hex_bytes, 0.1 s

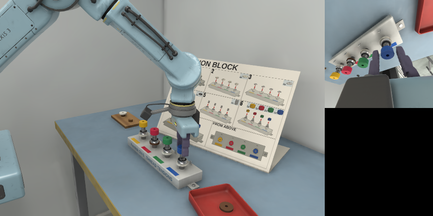R 50 334 645, -1 100 0, 20 0 -98, 36. Camera 427, 0 34 94, 100 0 0

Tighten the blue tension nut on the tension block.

7D68037FA80D80A5307F9
